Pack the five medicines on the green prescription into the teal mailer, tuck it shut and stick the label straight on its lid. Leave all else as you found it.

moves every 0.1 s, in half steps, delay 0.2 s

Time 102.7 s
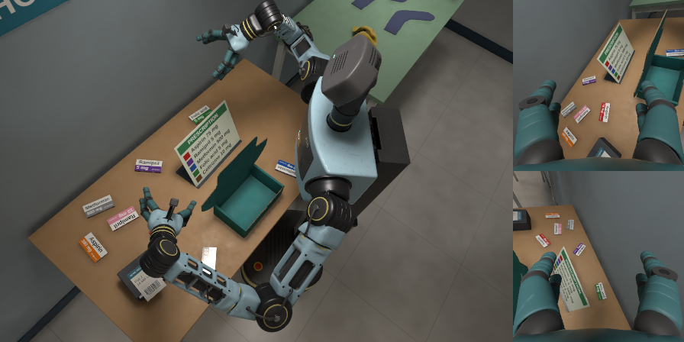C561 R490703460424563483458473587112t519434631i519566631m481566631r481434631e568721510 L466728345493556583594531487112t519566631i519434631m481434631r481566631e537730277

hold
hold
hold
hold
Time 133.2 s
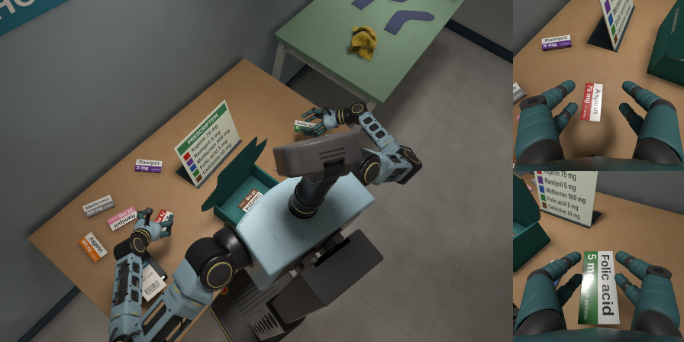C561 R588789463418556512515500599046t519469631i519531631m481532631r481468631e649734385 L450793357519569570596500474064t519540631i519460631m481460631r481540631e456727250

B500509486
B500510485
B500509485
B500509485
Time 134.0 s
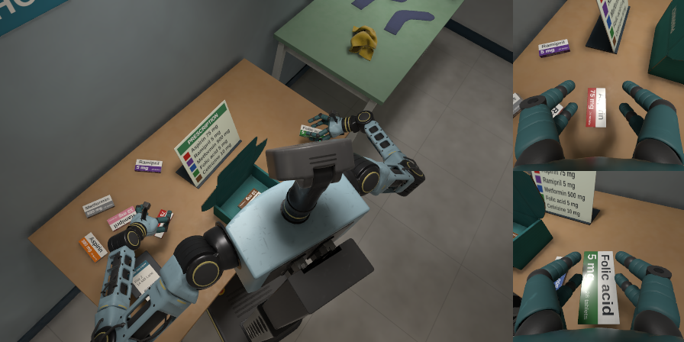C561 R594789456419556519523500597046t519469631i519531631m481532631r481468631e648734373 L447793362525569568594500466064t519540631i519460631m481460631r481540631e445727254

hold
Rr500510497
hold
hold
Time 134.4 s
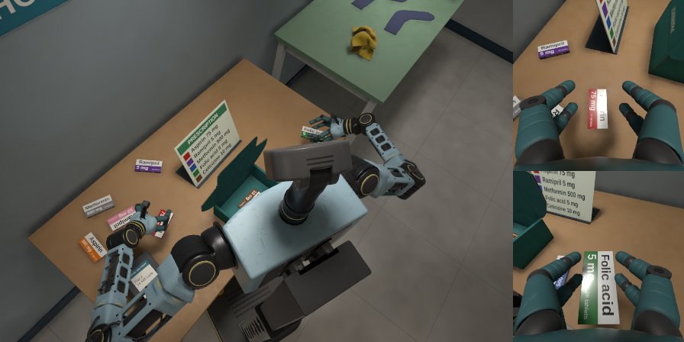C561 R594789455420556520524500597046t519469631i519531631m481532631r481468631e648734372 L447793363526569568594500465064t519540631i519460631m481460631r481540631e444727255

Rr500510498
R498498491500498500500
R487496465499488499500r500510499
R473494435499478496500
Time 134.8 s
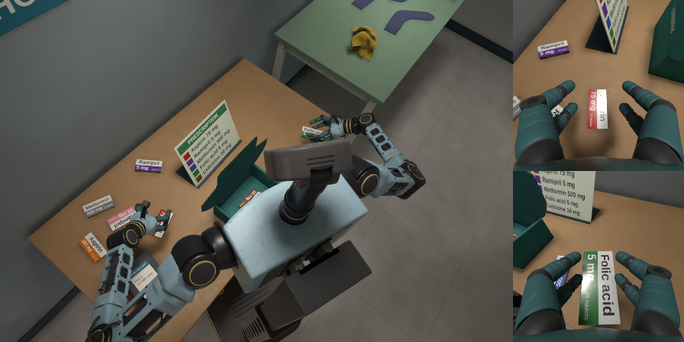C561 R594789455420556519523500597046t519469631i519531631m481532631r481468630e648734372 L447793363525569568594500465064t519540631i519460631m481460631r481540631e444727255

R460492409497468494500
R451492396497462494500
R443496393497460494500e515480481
R435498394497460494500r500510499
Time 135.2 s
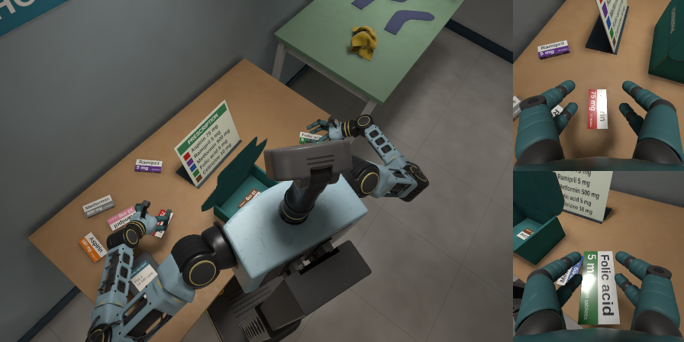C561 R589788444419559508510500599046t519469631i519531631m481531631r481468631e651732368 L447793363525569568594500465064t519540631i519460631m481460631r481540631e444727255

R430496396497458494500
R428490398497456497500
R428482401499456501500
R429480402500456503500e502486523
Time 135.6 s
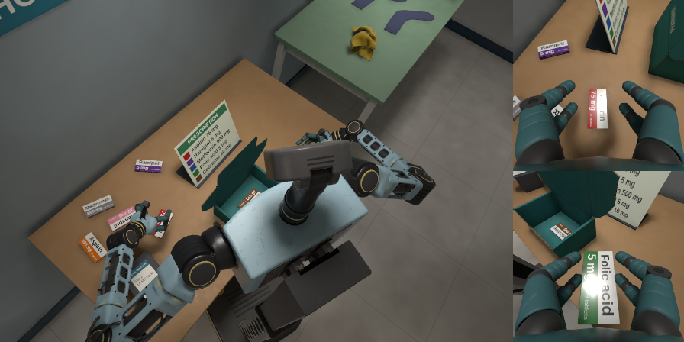C561 R578788425422562488486502599046t519469631i519531631m481531631r481468631e652729366 L447793363525569568594500465064t519540631i519460631m481460631r481540631e444727255

R426478408501454504500r500511499
R420478413500454503500
R413482422500454503500m500490499
R407488431501456501500
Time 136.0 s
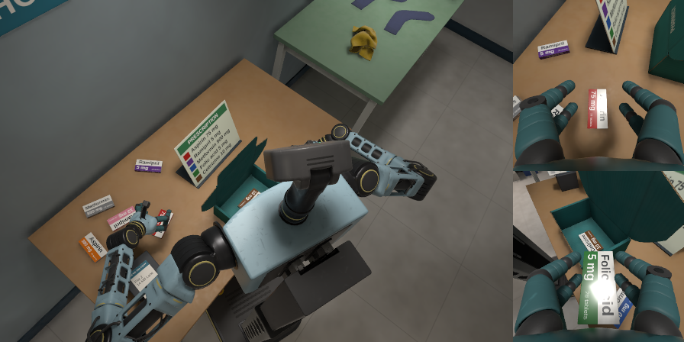C561 R565784407428561467460501591046t519469631i519531631m481531631r481468631e652727372 L447793362525569568594500465064t519540631i519460631m481460631r481540631e444727255

R399496440503456500500
R395506447503458500500
R392520453504462499500m500489498r500510498
R399534457503466497500
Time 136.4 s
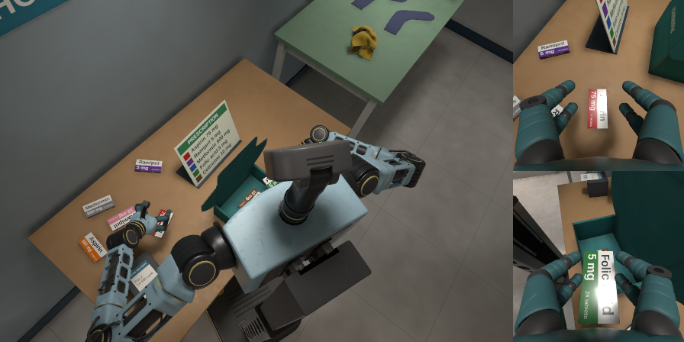C561 R548783395439561450437500577046t519469631i519531631m481532631r481469632e643735384 L447793363525569568594500465064t519540631i519460631m481460631r481540631e444727255

R417546462503476497500
R441550468503486500500
R470536479503494500500
hold
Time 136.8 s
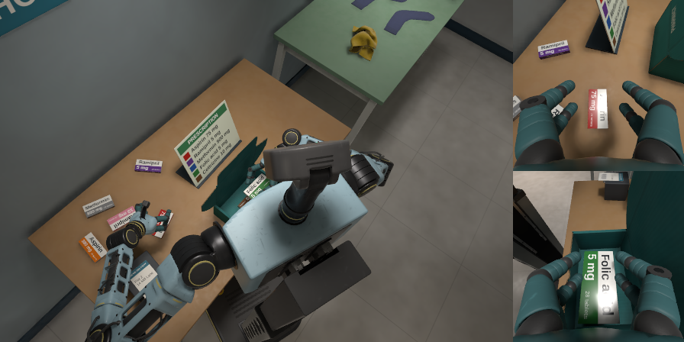C561 R532790387450563440423501564046t519469631i519531631m481532631r481469632e627748388 L447793363525569568594500465064t519540631i519460631m481460631r481540631e444727255

Rr500510497
hold
hold
R501500499
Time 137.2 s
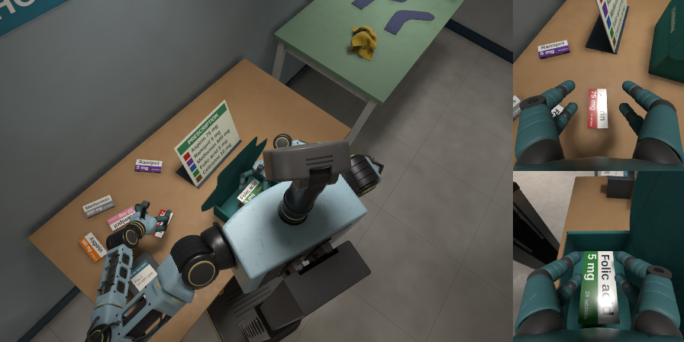C561 R529793385451563440422500563046t519469631i519531631m481532631r481469631e625750387 L447793362525569568594500465064t519540631i519460631m481460631r481540631e444727255

hold
Rm500489497
R503502500
hold
R503500500r500510499
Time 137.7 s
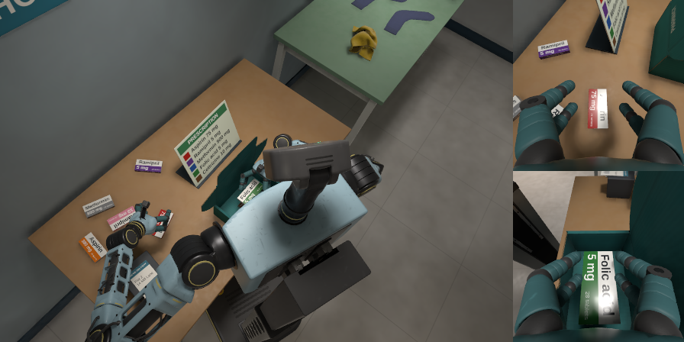C561 R529793385451563440422500563046t519469631i519531631m481531631r481468631e625750387 L447793362526569568594500465064t519540631i519460631m481460631r481540631e444727255

hold
hold
hold
R501504499 L501502499
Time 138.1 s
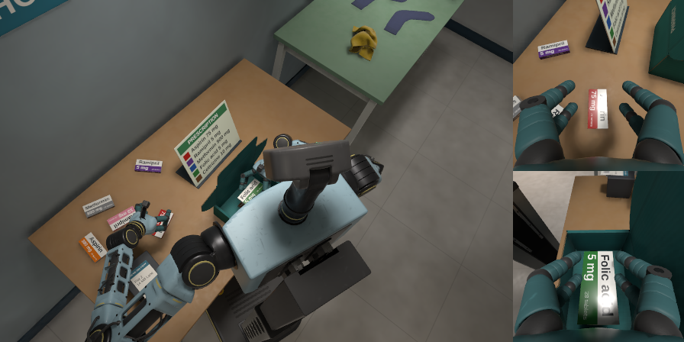C561 R529793386451563440422500563046t519469631i519531631m481531630r481468631e625750387 L447793363526569568594500465064t519540631i519460631m481460631r481540631e444727255

R499522496m500490499r500511499 L501524501
R496544493 L503552506
R492566491 L501578507500498500500
R491576490m500490499r500511498 L502590509
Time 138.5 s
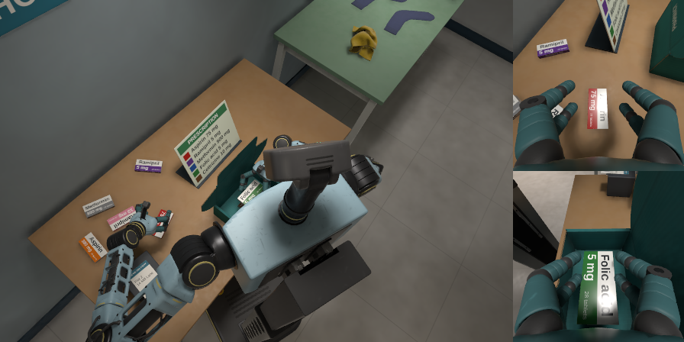C561 R529797385451563439422500563046t519469631i519531631m481531631r481468631e624751386 L447797363526569568594499465064t519540631i519460631m481460631r481540631e444730256

R493576490 L504590510
R496566493r500511498 L505580509500498503500
R499552496 L505564506
R501538499 L504548504
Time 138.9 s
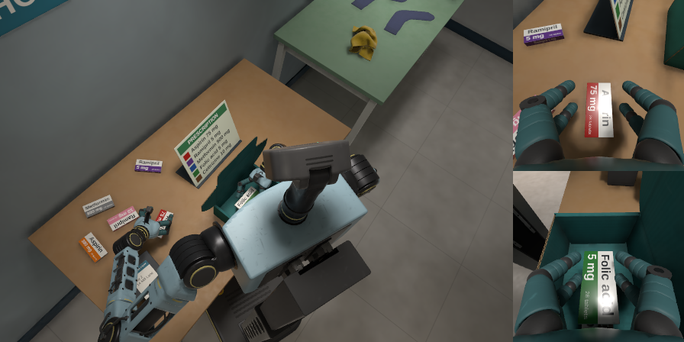C561 R527811384451563439422500563046t519469631i519531631m481532631r481468631e620754384 L447814365525569568594500466064t519540631i519460631m481460631r481540631e449740261

R501524499 L503528503
R501510499
hold
hold
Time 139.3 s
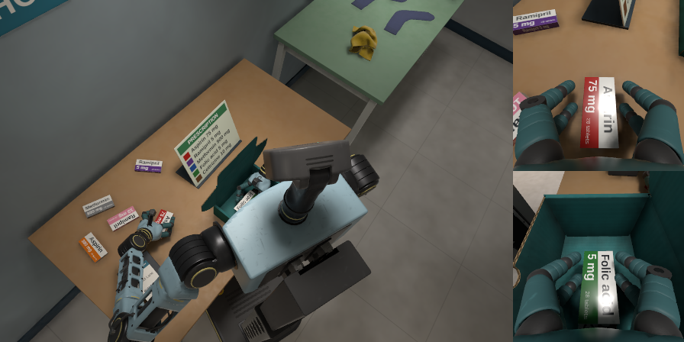C561 R527815384451563439422500563046t519469631i519531631m481532631r481468631e618756383 L448819366524569568594500466064t519540631i519460631m481460631r481540631e451745263

Rt500494500i500506500m500496499r500505498 Lt500495500i500505500m500505500r500495500
Rt500491500i500509500m500500499r500501499
Rm500501499r500499499 Lt500495500i500505500m500505500r500495500
Rm500502500r500498500 Lt500495500i500505500m500505500r500495500
Rm500503500r500497500 Lt500498500i500503500m500503500r500497500
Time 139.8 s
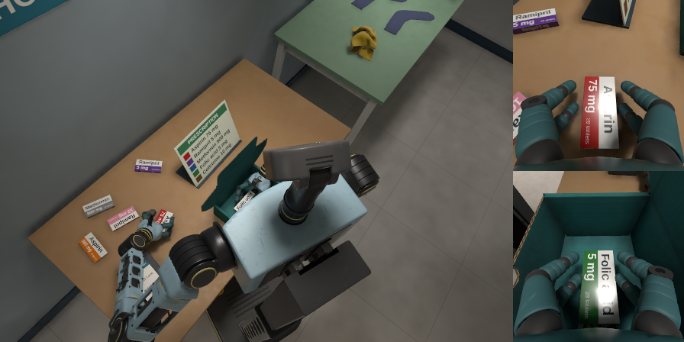C561 R527815384451563440422500563057t519463631i519536631m481533631r481468631e618756383 L447819366524569568594500466056t519536631i519464631m481464631r481536631e451745263

Rm500504500r500496500 Lt500494499i500509499m500509499r500491499
Rm500505500r500495500 Lt500499500i500503500m500503500r500497500
Rr500495500 Lt500496500i500507499m500507499r500493499
R501496499m500503500 L501496499t500501501i500498500m500501500r500499500
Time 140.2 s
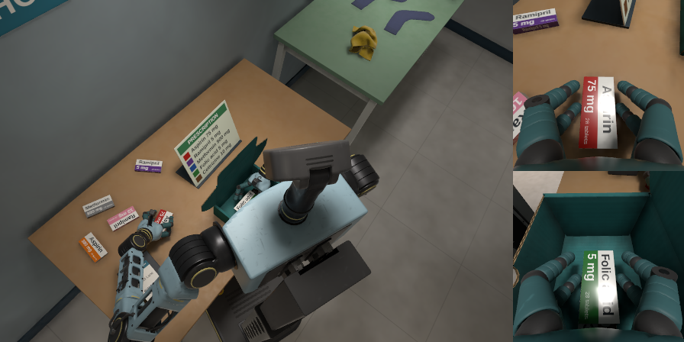C561 R527815384451563440422500563063t519460631i519540631m481536631r481465631e618756383 L447819366524569568594500466046t519531630i519469631m481468631r481533631e451745263

R504480502 L501482499
R507458502 L504464499
R510432505 L510442499501502499500m500502500r500498500
R512410508 L521430500503508497500
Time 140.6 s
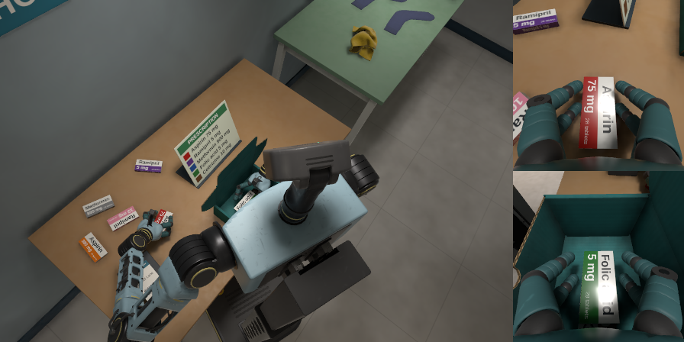C561 R527813384451563440422500563063t519460631i519540631m481539631r481461631e619755383 L447818366524569568594500466045t519531631i519470631m481467631r481533631e450743262

R519394512499506501500 L551436497506518495500r500497500
R529388514497512503500 L580452489510528493500m500503500
R547406522497524503500 L599474472510534491500
R564434531496536504500 L603492449510536491500r500497500
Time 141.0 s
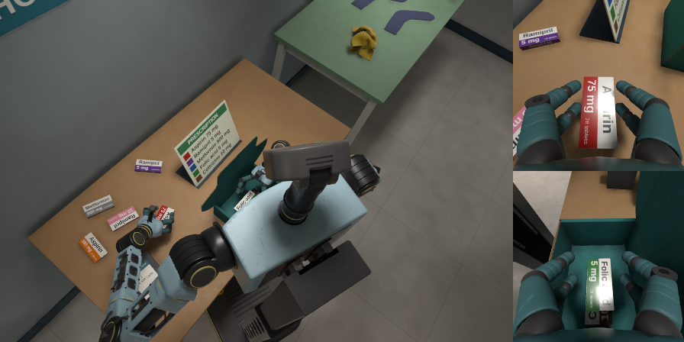C561 R530797386450563441424500565063t519460631i519540631m481539631r481461631e627749386 L453807365530568568592499460047t519532631i519469631m481467631r481533631e448738259

R572460540497542506500 L591502425508534490500
R573476547497546506500e584424464 L579504406505528493500m500504500
R573488556498546504500e570428461 L570498398503526494500r500496500
R571496565500546503500 L571492400502524493500
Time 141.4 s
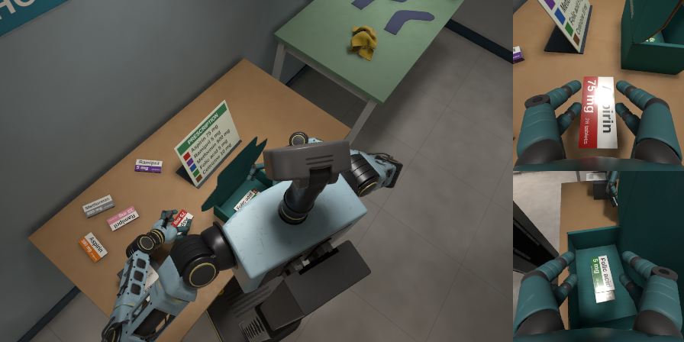C561 R542786393435561454442499581063t519460631i519540631m481539631r481461631e643736382 L472805354548562563581497441047t519532631i519469631m481467631r481533631e451734253

R567502577501546501500 L583480422502524493500m500504499
R564508588501548499500 L596468450503524494500r500495500
R564514591501548499500 L604458486504524496500
R564518588501548501500 L606454515504522496500m500504499
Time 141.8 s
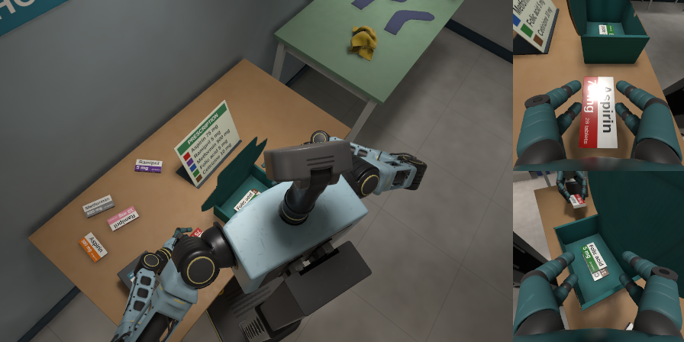C561 R552785404425560471463499593063t519460631i519540631m481539631r481461631e651727375 L484803340557559557572496431047t519532631i519469631m481468631r481533631e454727245

R563522575501548501500 L604452540504520496500m500505499r500495499
R562524559501548501500 L601452554504516496500
R562526544500550500500 L595454565504512496500
R561526531500548500500 L589456573r500495499
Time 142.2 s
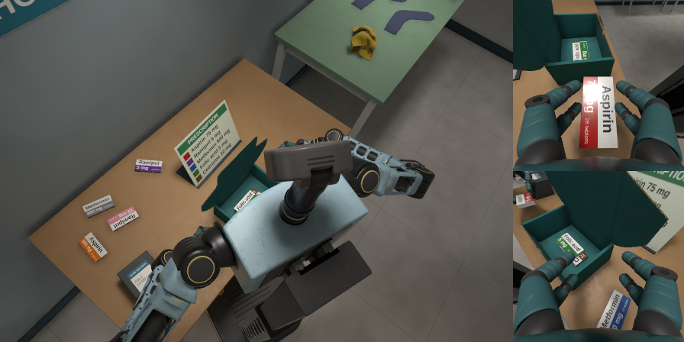C561 R562788419420559494491498600063t519460631i519540631m481539631r481461631e652729366 L503795343565557550563497422047t519532631i519469631m481468631r481532632e453731249

R557528524499548499500 L581458586501500501500e570606553
R552532518499546499500 L574462595501494504500
R545544513499540499500e496508457 L562470606498484507500
R535552509499530499500e491514470 L549482613495476510500m500506500r500494499
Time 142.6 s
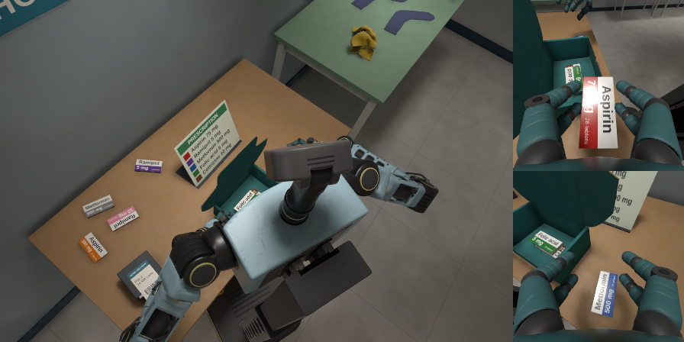C561 R573793426421559517520499598063t519460631i519540631m481539631r481461631e653730356 L519788356567556549560498420047t519532631i519469631m481468631r481532631e463748258

R521540505500518500500e491514484 L537500615494470511500
Re496508493 L529518609492468512500
L524538589494474508500
R497500497 L520548566495480507500
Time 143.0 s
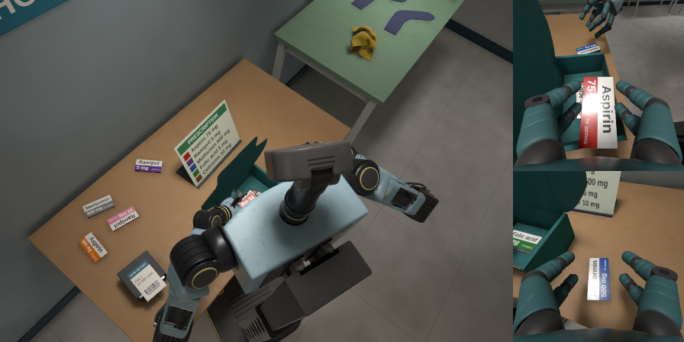C561 R579800428425559530537500593063t519460631i519540631m481539631r481461631e651732352 L528786376557561556570499429047t519532631i519469631m481468631r481532631e481762273

L512536537
hold
L500506503m500507499
hold
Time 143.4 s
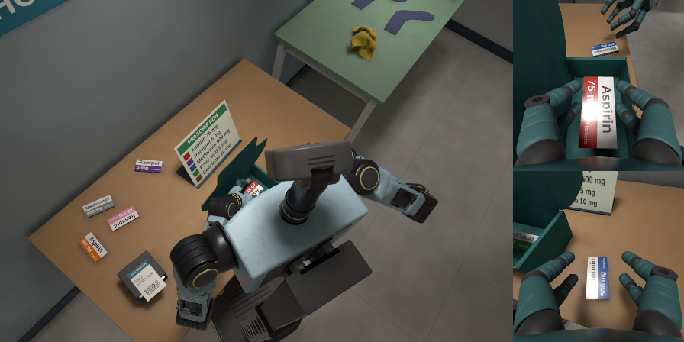C561 R579801428425559530537500593063t519460631i519540631m481539631r481461631e652732352 L531793387548564559578500437047t519532631i519469631m481468632r481532631e488765280

hold
L499500499
Lm500507498r500494498
L496500498
R497498500
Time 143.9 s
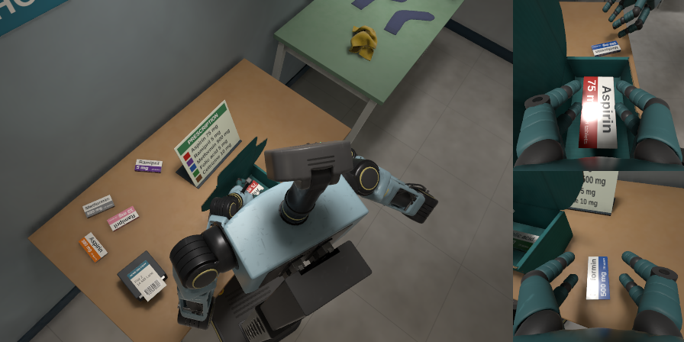C561 R578801428425559530537500593063t519460631i519540631m481539631r481461631e652732352 L531793387548564560578500437047t519532631i519469631m481468631r481532631e488765280

Lr500493499
Lm500507499
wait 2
R490518501 L500518503
R483538505 L501540507r500492500
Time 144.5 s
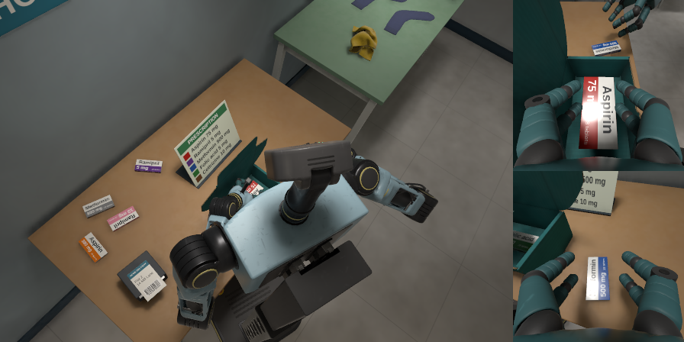C561 R578800428425559530537500593063t519460631i519540631m481539631r481461631e652732352 L531793387548564560578500437047t519532631i519469631m481468631r481532631e488765280

R477556507 L504558510
R474564507 L504566513
R477562505 L504564510m500507500
R481556503 L501558504
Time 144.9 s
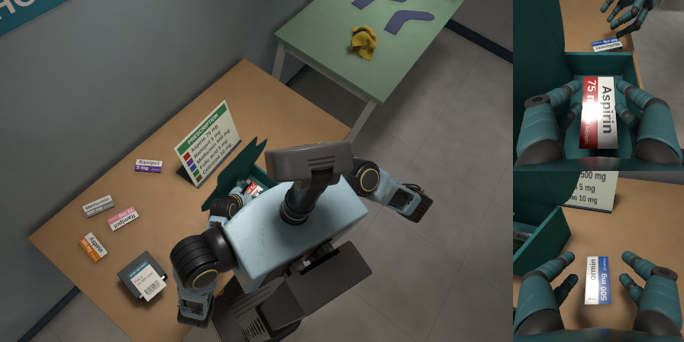C561 R575807429425559530537500593063t519460631i519540631m481539631r481461631e648739354 L531801388548564560578500437047t519532631i519469631m481468631r481532631e488765281

R489546502 L500544500r500492499
R492534500 L499532499
R494520500 L499520499
Lm500508499
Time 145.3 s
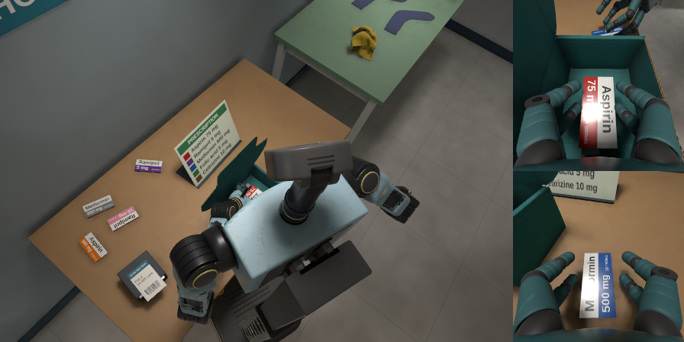C561 R572817430425559530537500593063t519460631i519540631m481539631r481461631e643745355 L532810390548564560578500437047t519532631i519469631m481468631r481532631e488766283

hold
hold
hold
Lm500508498r500492498
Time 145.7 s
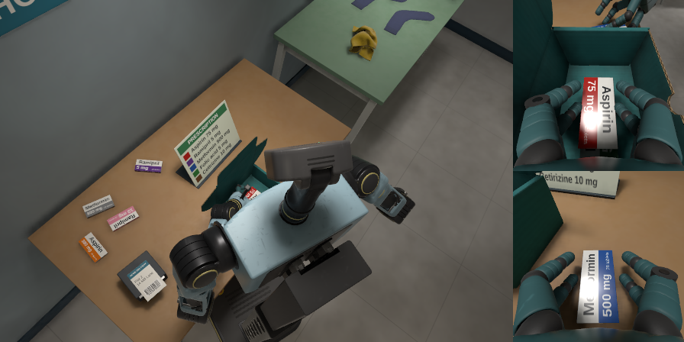C561 R572819430425559530537500593063t519460631i519540631m481539631r481461631e642746356 L532812390548564560578500437047t519532631i519469631m481468631r481532631e488766283

Rt500505500i500495500m500495500r500506500 Lt500506500i500494500m500502499r500498499
Lt500508500i500491500m500498499r500502499
Rt500505500i500495500m500495500 Lm500497499r500504499
Rt500505500i500495500m500495500r500505500 Lm500496500r500505500
Rt500503500 Lm500495500r500505500
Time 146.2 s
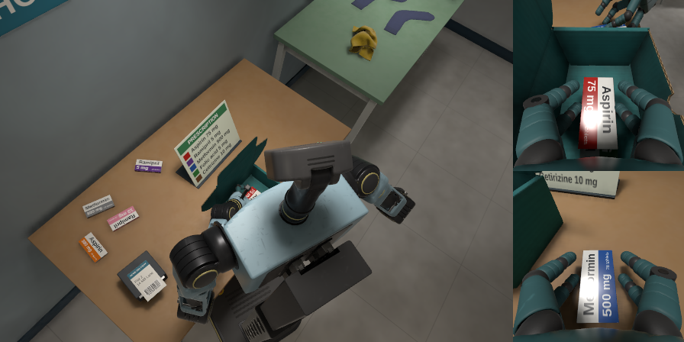C561 R572819430425559530537500593055t519465631i519536631m481535631r481465631e642746356 L532812390548564560578500437060t519538631i519462631m481466631r481534631e488766283

Rt500506499i500491499m500491499r500509499 Lt500501500m500495501r500505501
Rt500501500i500498500m500498500r500502500
Rt500504499i500494499m500493499r500507499
R499496499t500499500i500502500m500499500r500501500 L500496497m500499500r500501500
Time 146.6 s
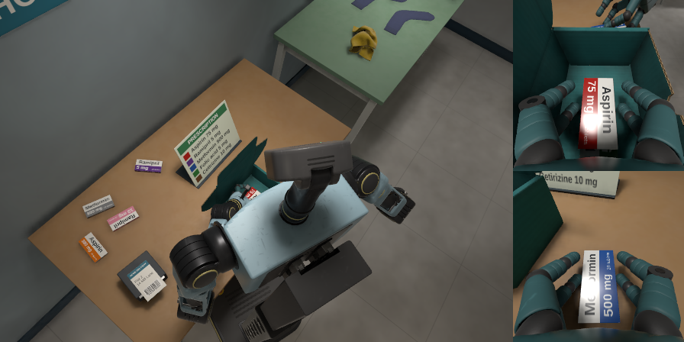C561 R572819430425559530537500593045t519469630i519530631m481533631r481468631e642746356 L532812390548564560578500437063t519540631i519460631m481462631r481538631e488766283

R499480499m500498500 L497480494
R500462497t500498501i500503501r500501501 L496460493
R499440496500498500500 L493436490
R495422491500492500500m500497500 L492418483
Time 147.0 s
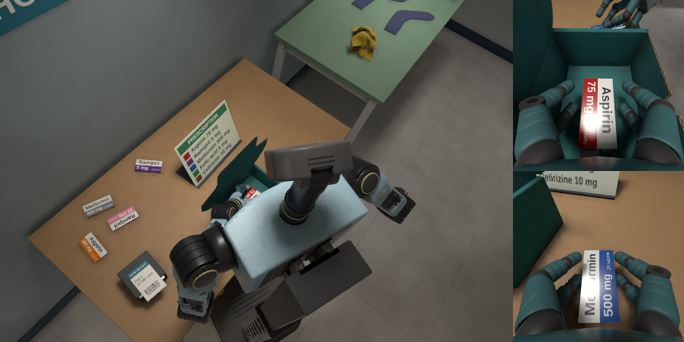C561 R572816430425559530537500593045t519469631i519531631m481533631r481467631e644744356 L531809389548564560578500437064t519540631i519460631m481460631r481540631e488766282

R487410482501480501500e539444516 L487410465500506500500
R477408472501470501500r500503500 L478416444499514499500
R472416463500460503500m500497500r500503499 L470438417500522497500
R469430460501456504500 L462464396500530497500
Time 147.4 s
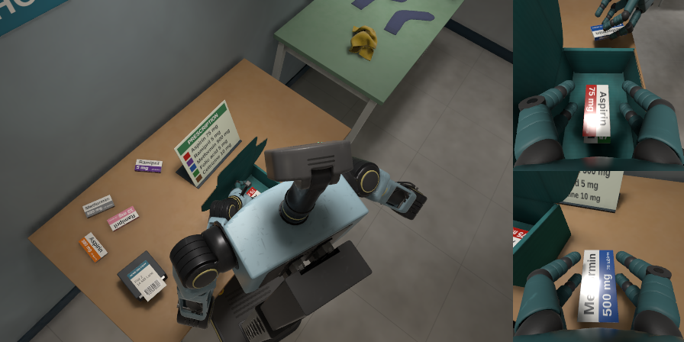C561 R571804428423559525531500595047t519468631i519532631m481532631r481467632e650734358 L530796386549565559577500436064t519540631i519460631m481460631r481540631e485764277

R469442458501454504500r500504499 L454486385499534499500
R469452455501456504500 L449498384497534497500
R467462449500456503500m500496500 L443508387497534497500
R463470442498456504500 L437518390499532499500
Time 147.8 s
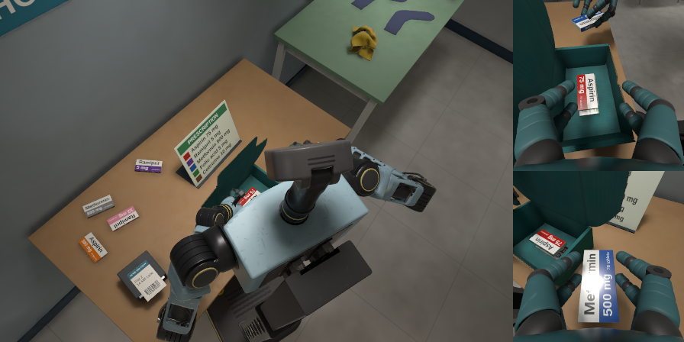C561 R566792421419558505505499600047t519468631i519532631m481533631r481467631e652730362 L523790367559564549565499424064t519540631i519460631m481460631r481540631e469756265

R456480432500454506500r500504499 L428528398499530499500
R450486424500454506500 L418536410499526499500e418406469
R447492424500456506500 L403544432500520500500e437422482
R444494430500456503500m500495500r500505500 L393550454
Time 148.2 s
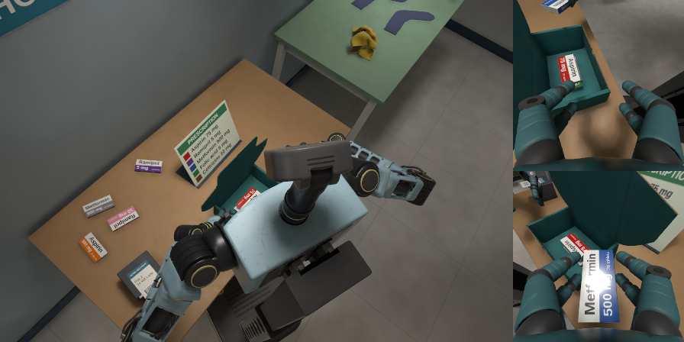C561 R559787409419556482478499598047t519468631i519532631m481533632r481468631e652730367 L513793348567564537549498413064t519540631i519460631m481460631r481540631e452739256

R443494438500456503500m500495499 L388554481
R443494449500454500500 L385556502501496501500
R441494465500456500500 L384552522503490500500
R439496475500456497500m500495499r500505499 L387548536503484500500
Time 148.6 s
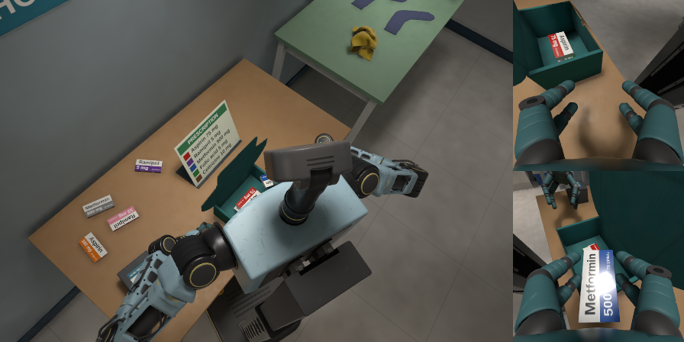C561 R549786397426554461453498588047t519468631i519532631m481532632r481468631e647734376 L494802341570564532543498410064t519540631i519460631m481460631r481540631e446732256

R436504480502456496500 L390538549503480500500
R434516481503458494500 L393530557501476501500
R443534479503468494500 L395518566501474501500
R453546475502480496500m500494499r500506499 L404506566501472501500
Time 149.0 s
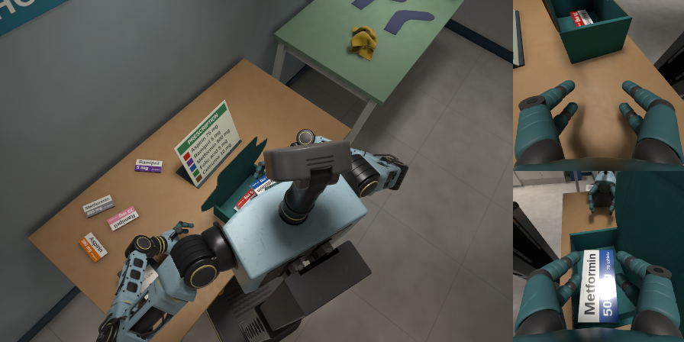C561 R537787391442556441428499570047t519468631i519532631m481532631r481468631e634744385 L472810349566563541553499415064t519540631i519460631m481460631r481540631e447739261

R473538482501490499500 L434500547501480501500
R489520488
L494498505501496501500
R503500497
